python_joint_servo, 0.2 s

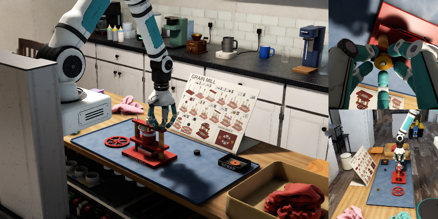R joints 4 35 119 1 26 -56, 509 -27 176, 0 0 -100, 61 79 0, 34, tips 0 -25 147, 24 -8 147, 15 20 147, -15 21 146, -24 -8 147. Torso joints 880. Base. Camera -710 -1021 804, 73 59 -34, 63 -78 0
arm.servo_j([0.063, 0.609, 2.074, 0.009, 0.456, -0.983])
arm.gripper.move(0.034)
arm.move_thumb(0.000, -0.025, 0.147)
arm.move_index(0.024, -0.008, 0.147)
arm.move_middle(0.015, 0.020, 0.147)
arm.move_ring(-0.015, 0.021, 0.146)
arm.move_little(-0.024, -0.008, 0.147)
torso.move(0.880)
base.move(0.000, 0.000, 0.000)

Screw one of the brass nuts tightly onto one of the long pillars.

arm.servo_j([0.064, 0.609, 2.072, 0.007, 0.459, -1.454])
arm.move_thumb(0.000, -0.024, 0.146)
arm.move_index(0.023, -0.008, 0.147)
arm.move_middle(0.014, 0.020, 0.147)
arm.move_ring(-0.015, 0.020, 0.146)
arm.move_little(-0.023, -0.008, 0.146)
